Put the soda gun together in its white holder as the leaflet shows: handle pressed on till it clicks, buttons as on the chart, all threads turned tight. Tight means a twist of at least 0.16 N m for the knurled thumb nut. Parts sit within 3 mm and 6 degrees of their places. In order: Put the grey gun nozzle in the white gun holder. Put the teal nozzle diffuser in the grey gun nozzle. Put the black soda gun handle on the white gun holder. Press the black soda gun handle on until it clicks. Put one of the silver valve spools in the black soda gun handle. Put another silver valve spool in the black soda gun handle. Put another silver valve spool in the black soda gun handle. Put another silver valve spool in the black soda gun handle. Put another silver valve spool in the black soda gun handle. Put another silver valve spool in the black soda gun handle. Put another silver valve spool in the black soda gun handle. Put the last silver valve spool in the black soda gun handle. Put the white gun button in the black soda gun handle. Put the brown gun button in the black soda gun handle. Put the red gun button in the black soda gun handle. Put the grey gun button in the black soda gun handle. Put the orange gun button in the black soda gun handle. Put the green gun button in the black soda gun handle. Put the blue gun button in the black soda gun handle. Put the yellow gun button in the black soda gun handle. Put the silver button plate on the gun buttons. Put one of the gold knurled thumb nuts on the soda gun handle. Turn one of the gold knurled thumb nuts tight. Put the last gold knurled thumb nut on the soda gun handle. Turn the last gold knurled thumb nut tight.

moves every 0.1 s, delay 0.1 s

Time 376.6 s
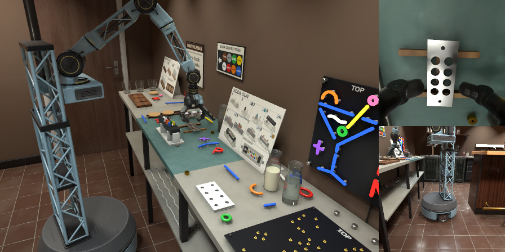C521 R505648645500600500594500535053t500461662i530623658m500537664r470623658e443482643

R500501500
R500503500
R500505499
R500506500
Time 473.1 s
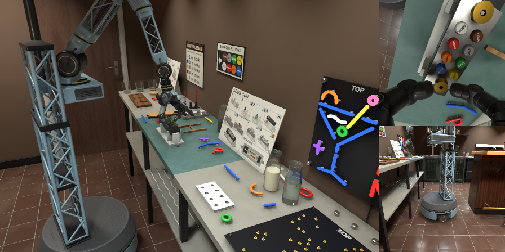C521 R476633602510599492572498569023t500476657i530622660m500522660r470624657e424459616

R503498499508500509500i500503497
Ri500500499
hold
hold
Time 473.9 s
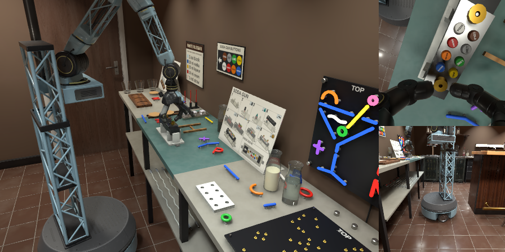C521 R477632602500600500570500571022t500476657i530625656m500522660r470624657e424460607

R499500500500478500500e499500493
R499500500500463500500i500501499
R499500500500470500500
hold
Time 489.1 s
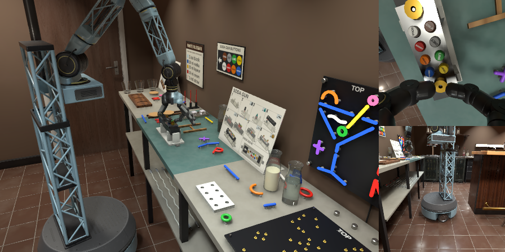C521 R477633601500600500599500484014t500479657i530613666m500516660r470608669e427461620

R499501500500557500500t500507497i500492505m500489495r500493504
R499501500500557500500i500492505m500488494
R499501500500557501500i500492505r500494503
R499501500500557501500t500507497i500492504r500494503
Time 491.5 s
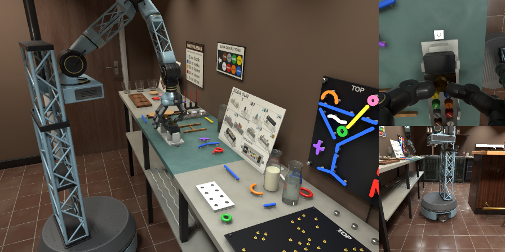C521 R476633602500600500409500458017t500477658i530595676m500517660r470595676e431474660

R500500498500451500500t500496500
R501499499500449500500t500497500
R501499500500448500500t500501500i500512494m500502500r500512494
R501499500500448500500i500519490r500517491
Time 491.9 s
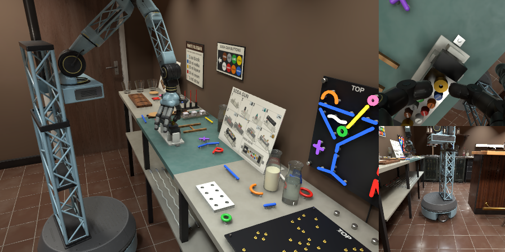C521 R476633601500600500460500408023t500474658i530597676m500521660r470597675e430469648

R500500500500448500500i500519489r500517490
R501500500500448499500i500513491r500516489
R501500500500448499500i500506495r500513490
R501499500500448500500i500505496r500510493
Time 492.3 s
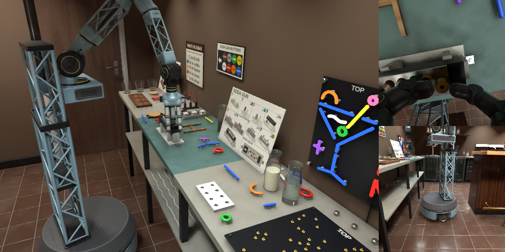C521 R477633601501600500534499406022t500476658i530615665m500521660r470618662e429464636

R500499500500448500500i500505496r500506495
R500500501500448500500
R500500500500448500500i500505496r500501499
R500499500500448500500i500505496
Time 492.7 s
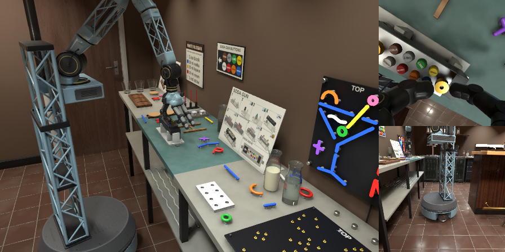C521 R477633602501600500589499455022t500476658i530620662m500521660r470624658e427462626

R500500501500448500500i500505495r500501499
R500500501500448500500
R500500500500448500500i500504496
R500499500500449500500i500503497
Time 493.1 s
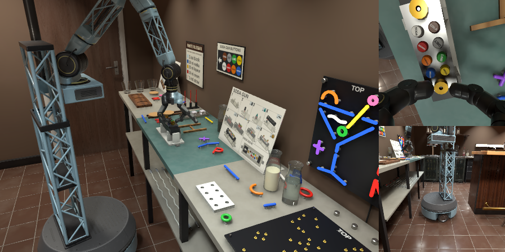C521 R477633602500600500596500529022t500476658i530620661m500521660r470624657e426461615

R499499500501449500500i500503497
R499500501500448500500i500503497
R499500500500449500500i500503497
R500500501500463500500i500503497
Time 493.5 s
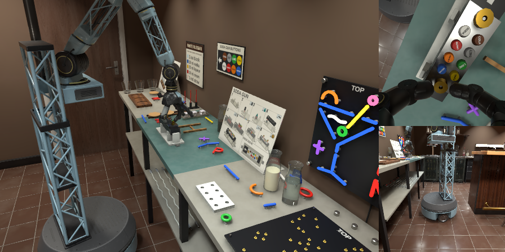C521 R477633602500600500550500587022t500476658i530619662m500521660r470625657e425461605

R500500500500484500500i500503497
R500500500500497500500i500506494
hold
hold
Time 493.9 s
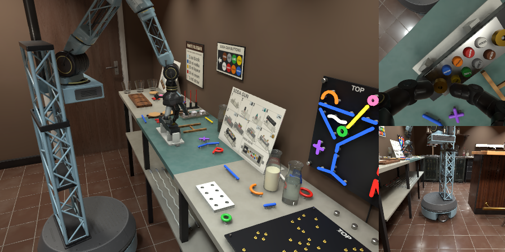C521 R477633602500600500537500593022t500476658i530618662m500521660r470625657e424461603

Rt500504500m500496500
R500500500500502500500t500505500m500495500
R500500500500503500500
R500500500500503500500t500499500m500495500
R500500501500503500500t500500499m500499500
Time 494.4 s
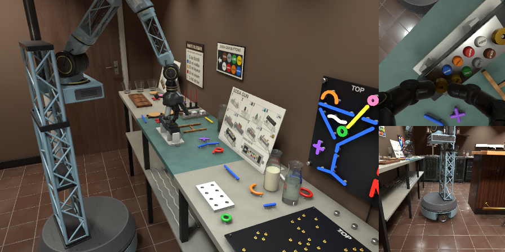C521 R477633602500600500539500592015t500479658i530619662m500518660r470625657e424461603

R500500501500504500500t500502498i500504496m500495497r500497503
R500501500500519500500i500502498r500495504
R501501500500539500500t500505498i500501500m500495498r500494505
R501500500500553500500i500499500r500492506
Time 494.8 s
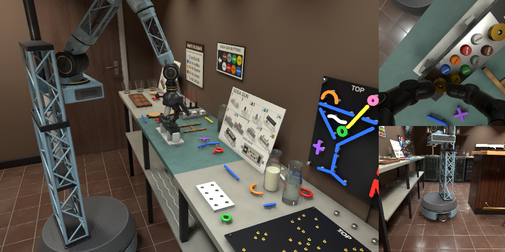C521 R477633602500600500556500583014t500478657i530617663m500516659r470621660e425461607

R500500499500557500500t500505498i500498501m500494498r500493505
R500500499500558500500t500506498i500494504m500493497r500493505
R500501499500558500500t500506497i500492505m500492496r500493505
R500501499500557500500t500507497i500492505m500491496r500493504
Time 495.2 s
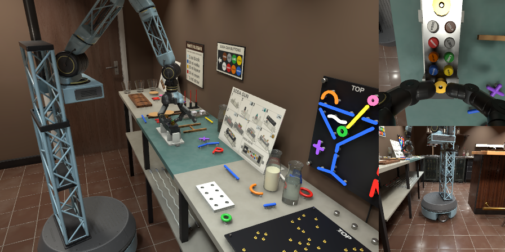C521 R477633602500600500599500515014t500479658i530614665m500516660r470613666e426461617

R500501499500557500500i500492505m500490496r500493505
R499501500500557500500t500508497i500492505m500489495r500493504e505505532
R499501500500557500500t500508496i500492505r500493504
R499501500500557501500i500492504r500492504
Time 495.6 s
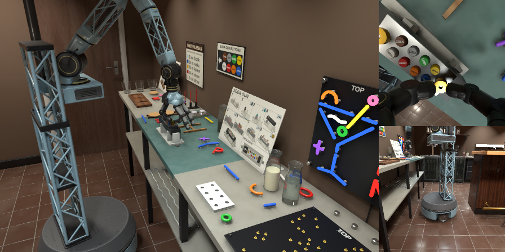C521 R477633601501600500578500437013t500479658i530604672m500516660r470605671e428463629

R499502500500557501500i500493503m500488494r500493504
R498502500500556500500
R498502501500555500500i500497502r500496502
R498502501500553501500
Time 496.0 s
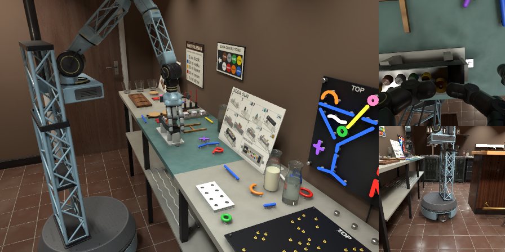C521 R477633601501600500507500400013t500479658i530596675m500516660r470597675e430466641

R498502501500552501500
R498502502500551501500
R498502502500551501500
R498502502500550501500
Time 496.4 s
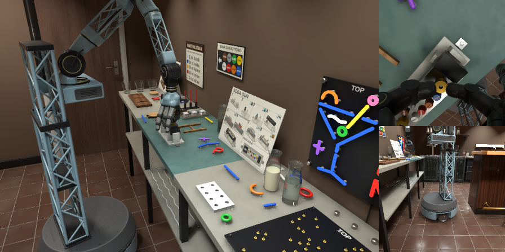C521 R476633601500600500437500423013t500479658i530595676m500516660r470595676e431471653

R498502502500548501500e503517531
R499502503500547501500
R499502503500534501500
R499502502500515500500
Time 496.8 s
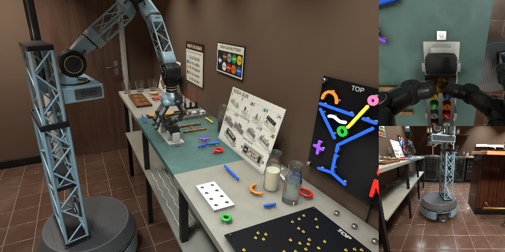C521 R476633601500600500402500481013t500479658i530595676m500516660r470595676e432477664

hold
hold
R498502503500498501500t500505497m500492496
R498502504500497501500t500501499m500498499
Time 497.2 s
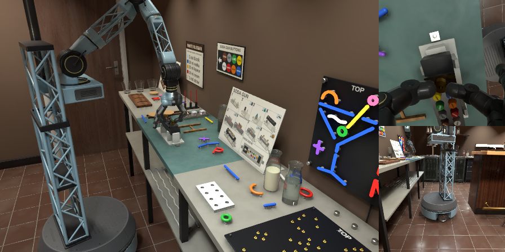C521 R476633601500600500401500488013t500479658i530595676m500516660r470595676e432477664

R498502504500496501500t500499500m500501500
R498502503500493501500
R498502501500478500500t500499500m500502500
R499501499500462500500t500498500
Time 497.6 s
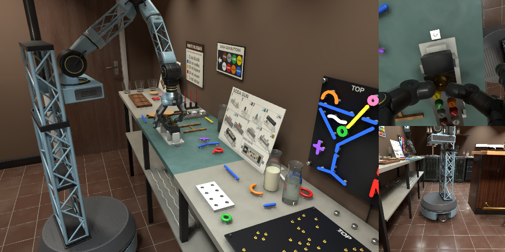C521 R476633602499600500402499480015t500478658i530595676m500517660r470595676e432476663

R499501499500452500500t500496500m500504500
R500500500500450500500t500496500
R500500500500450500500t500498500
R501499499500450500500
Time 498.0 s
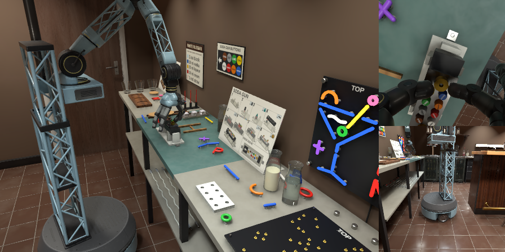C521 R476633602500600499436499423022t500475658i530595676m500520660r470595676e431471652

R501499499500449499500t500501500i500512493m500501500r500512494
R501499500500449499500i500517491r500516491
R500499500500448500500i500517490r500517490
R501500500500448500500t500501500i500513491r500513492
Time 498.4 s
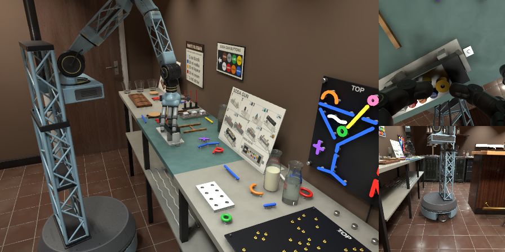C521 R476633602500600499504499400023t500475658i530609670m500521660r470607670e429466640

R501500500500448500500i500509493r500511492
R500499500500448500500i500512490r500508493
R500499501500448500500i500510491
R501500500500448500500i500505496r500505496
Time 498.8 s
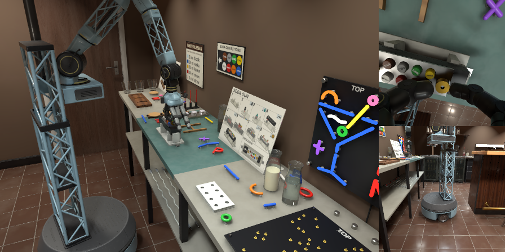C521 R477633602501600499578499438022t500476658i530619662m500521660r470620660e428463629

R500500500500448500500i500505496
R500500500501448500500
R500499501501449500500i500504496r500501499
R500499500500449500500
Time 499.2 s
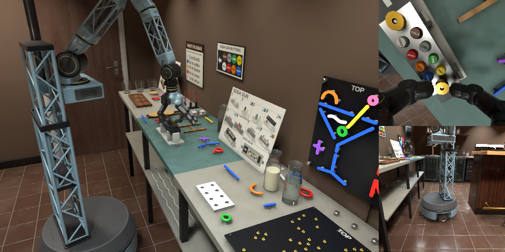C521 R477633602501600500600499499022t500476658i530623659m500521660r470624657e426461617

R500500501500448500500
R499500501500448500500
R499500500500448500500i500501499
R499500500500449500500e497500478
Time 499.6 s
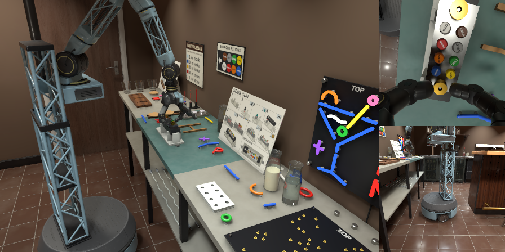C521 R477633603500600500573500568022t500476658i530624657m500521660r470625657e425461608

R499500500500462500500
R500500500500482500500
hold
R500500501501500500500
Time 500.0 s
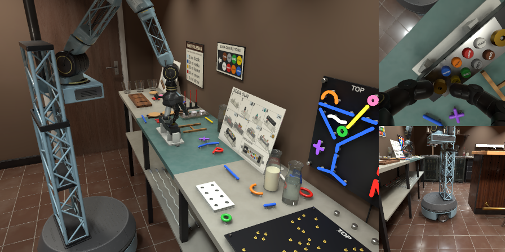C521 R476633603500600500537500593022t500476658i530625657m500521660r470625657e425461604

hold
hold
hold
R501500499499501500500t500504500m500496500
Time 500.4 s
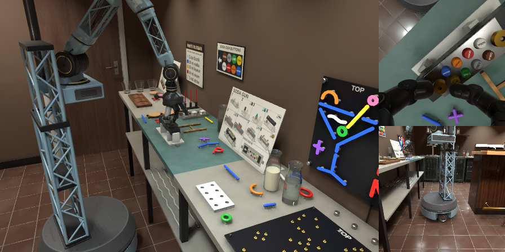C521 R476633603500600501537499593022t500476658i530625657m500521660r470625657e424461603

R501499498498502500500t500505500m500495500
R501499499499503500500t500499500
R500500500500503500500t500498500m500495500
R500500499500503500500m500495500
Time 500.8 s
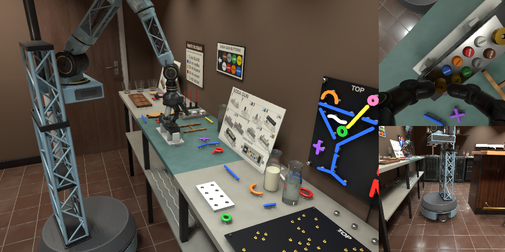C521 R477633602500600500540500592016t500477658i530625657m500517660r470625657e425461604

R500500499500507500500t500500499m500499500
R500500499500525500500t500503499i500498502m500497498r500498502
R501501499500545500500t500504498i500495504m500496497r500495504
R501501500500555500500t500504499i500494505m500495498r500494505
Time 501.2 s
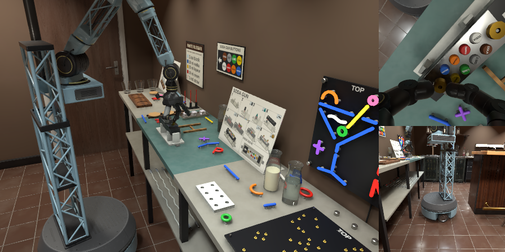C521 R477633602500600500561500580015t500477657i530624657m500516660r470624657e425461609

R500501500500557500500i500493506m500495498r500493506
R500501499500557500500t500504499i500494505m500494498r500494505
R500501499500557501500t500505498i500492506m500493497r500492506
R500501500500557501500i500492506m500492497r500492506
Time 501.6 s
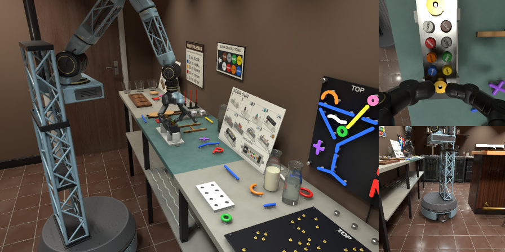C521 R477633602500600500600500509014t500478658i530616664m500516660r470616664e427461619

R499501500500557500500t500505498i500492505m500491496r500492505
R499501500500557500500t500506497i500493504r500493504e505506531
R499501500500558500500t500507497i500494504m500489495r500494504
R499501501500557500500i500493504r500493504
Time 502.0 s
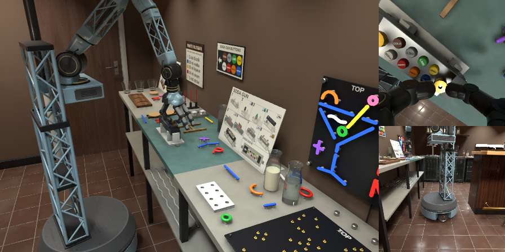C521 R477633601500600501574501433014t500478658i530606670m500515660r470607670e429463631

R499501501500557501500t500508496i500493504m500488494r500493504
R499502501500556501500
R499502501500555501500i500495502r500495502
R498502501499553500500
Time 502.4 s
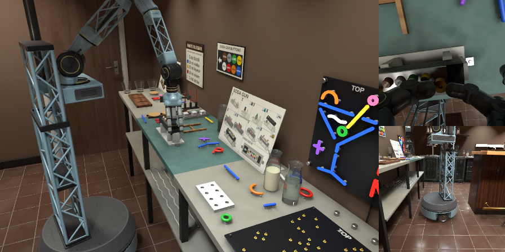C521 R477633601500600501501501400014t500479658i530600674m500516660r470600674e430467642

R498502501499552501500t500507496i500496502r500496502
R499502502500551501500
R499502502500550500500
R499502502500550500500
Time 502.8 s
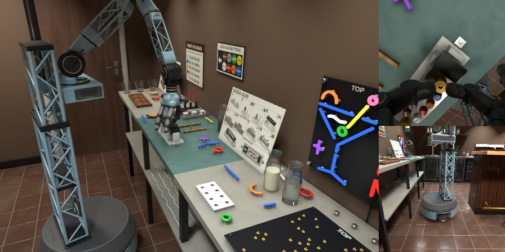C521 R476633601500600501433501426014t500479658i530596676m500516660r470596676e431472654

R499502502500549501500
R499502502500544501500
R499502502500528500500e502511518
R500502501500511500500
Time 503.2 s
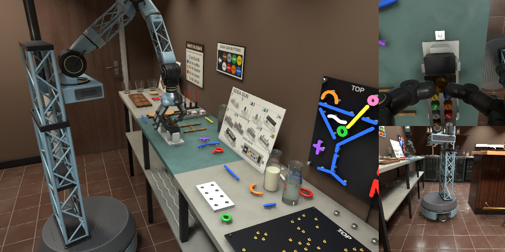C521 R476633601500600500401501483014t500479658i530595676m500516660r470595676e432477663

R500502501
hold
Rt500505497m500491496
R499502502500498501500t500502499m500497499
R499502503500497501500t500499500m500501500
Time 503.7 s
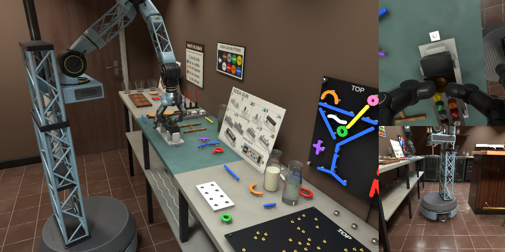C521 R476633601501600500401501488014t500479658i530595676m500516660r470595676e432477664

R499502503500496501500
R499502502500493500500t500498500
R499501500499478500500m500502500
R500500499499462500500t500496500m500504500
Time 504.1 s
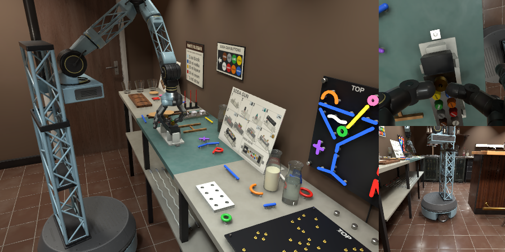C521 R476633602500600500402500480016t500478658i530595676m500517660r470595676e432476662

R500499499500453500500t500496500m500504500
R501499499500451500500i500504498r500504498
R500499499500449500500t500501500i500516491m500502500r500516491
R501499500500448500500i500517491r500517491
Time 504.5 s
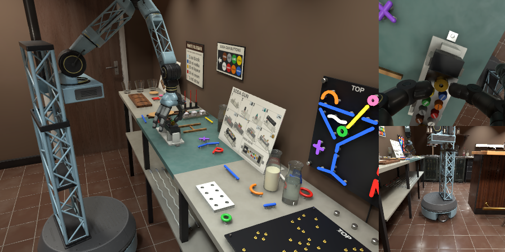C521 R476633602500600499436499423023t500474658i530597675m500521660r470597675e431470652

R500499500500448500500i500516490r500516490
R501499499500448500500i500514490r500514490
R501499500501448500500
R501499500501448500500i500509493r500509493
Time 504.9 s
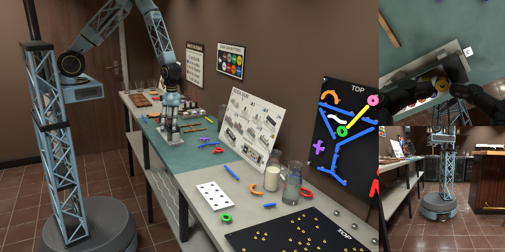C521 R477633602500600499507499400022t500476658i530618663m500521660r470618663e429466640

R500500500500448500500
R500500500500448499500i500503497r500503497
R500500501500448500500i500503497
R500499500500448500500r500503497
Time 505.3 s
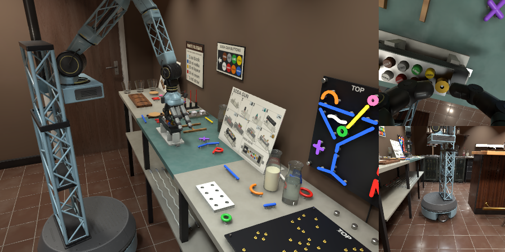C521 R477633602500600500573499432022t500476658i530622659m500521660r470622659e428463629

R501500501500448500500i500504496r500504496
R500500501500448500500
R500500500500448500500
R500500500501449500500
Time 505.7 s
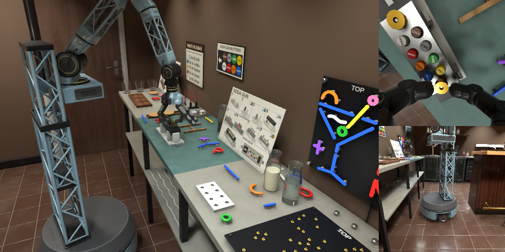C521 R477633602500600499600500502022t500476658i530622659m500521660r470622660e427461618

R499500500501449500500
R499500500500448500500
R499500501500448500500
R500500501500449500500
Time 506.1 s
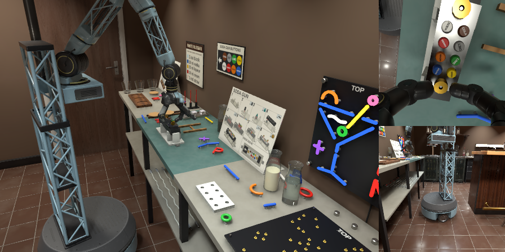C521 R477633602500600500572500570022t500476658i530622659m500521660r470622660e425461608

R500500500500463500500
R500500500500483500500
hold
hold
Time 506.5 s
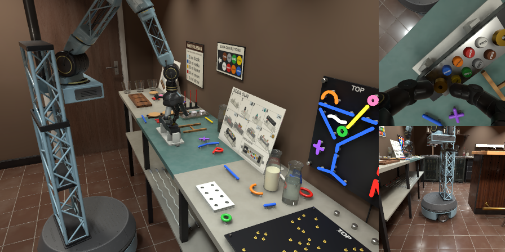C521 R477633602500600500535500593022t500476658i530622659m500521660r470622660e425461603

R500500499500502500500i500503497r500503497
R500500498500503499500t500504500m500496500
R500500499500503499500t500505500m500495500
R499500500500503500500i500503497
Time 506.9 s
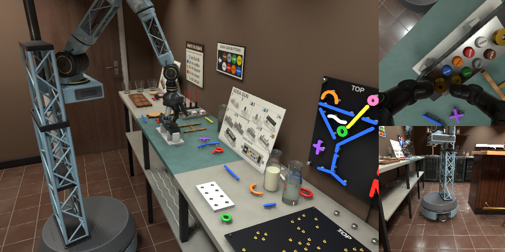C521 R477634602501600500538500592019t500477658i530621660m500520660r470621660e425461603

R500500500500503500500t500499500m500495500
R500500501500506500500t500501499m500497499r500503497
R500500500500523500500t500506496i500501499m500489494r500500499
R500501499500541500500t500506497i500498501m500492495r500498502e504500522
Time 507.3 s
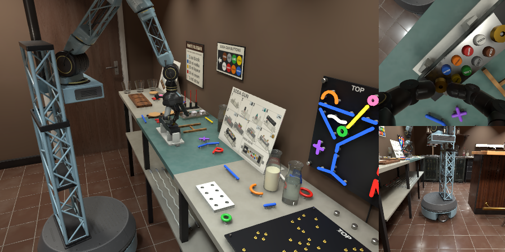C521 R477633602501600500546500589015t500478658i530621661m500516660r470621661e425461605

R501500499500551500500t500507497i500497502m500491495r500498502
R500500500500552500500t500507497i500498502m500490495r500499501
R500501499501552500500t500508497m500489495r500498501
R500501499500552500500t500508496i500501499m500488494r500498502
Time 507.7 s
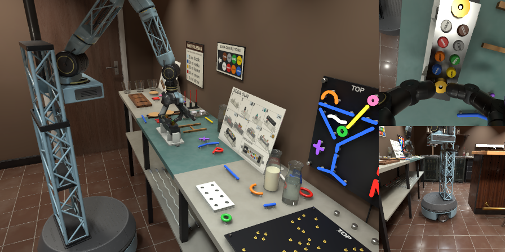C521 R477633602501600500593500537014t500479658i530613667m500516660r470617664e426461615

R500501499500552501500t500509496m500487494r500498501
R500501500500552501500m500486493r500495503
R499501500500552500500t500509495i500501499
R499501500500552500500t500510495m500485492r500493504
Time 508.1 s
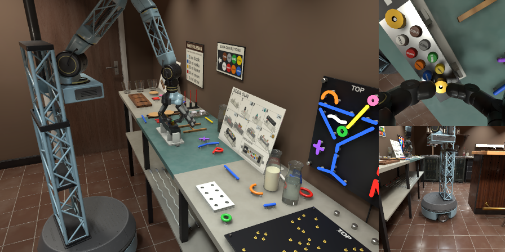C521 R477633601500600500593500463013t500479658i530610669m500516660r470612667e428462625

R499501500500552500500i500502498m500484492r500492505
R499501500500552500500t500511494i500503498m500483491r500492505
R499502500500552501500i500503498r500493504e505510532
R499502501500552501500i500503498m500482490r500495503
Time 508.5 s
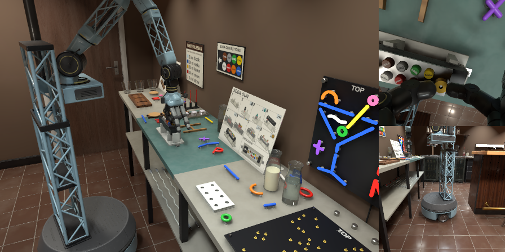C521 R477633601500600500542500409013t500480658i530608670m500516660r470604672e429465636

R499502501500552501500
R498502501500551500500t500512493i500499501m500481489r500496502
R498502501499551500500
R498502501500552501500t500513492i500498501m500480488r500497501
